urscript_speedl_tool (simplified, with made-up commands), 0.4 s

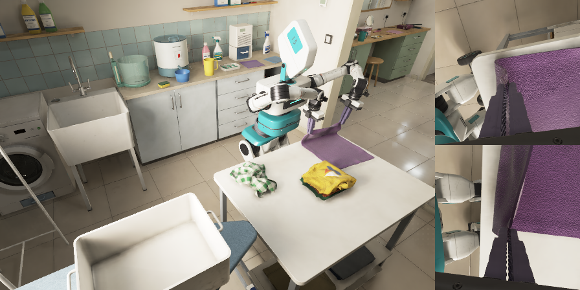R 543 832 1314, 7 99 11, 39 7 -92, 4. L 780 832 1418, -16 99 1, 41 8 -91, 6. Base. Camera 952, -1 57 82, 100 3 0

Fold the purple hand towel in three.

right: speedl(in_tool([-0.001, 0.071, 0.042, 0.21, -0.01, 0.02]), a=5)
right: rq_move(252)
left: speedl(in_tool([0.009, 0.078, 0.040, 0.21, 0.01, -0.02]), a=5)
left: rq_move(241)
set_base([0.000, 0.000, 0.000])
